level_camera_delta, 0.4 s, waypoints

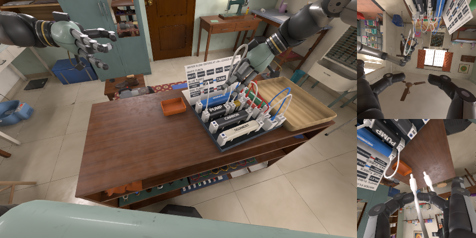R 197 293 441, -58 80 14, -27 -3 -96, 2, tips 0 -12 130, 23 84 143, 0 7 132, -23 78 145. L -191 159 425, 98 17 13, -13 1 99, 43, tips 0 31 129, 23 -102 129, 0 -29 131, -23 -103 129. Base. Head 6 50. Camera 1475, 0 77 63, 100 0 0

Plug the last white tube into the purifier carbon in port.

R556506500499488501498t500510493i500505496m500483489r500501500 L499500500500500499501t500500500i500500500m500499500r500500500 B500501500 E499500
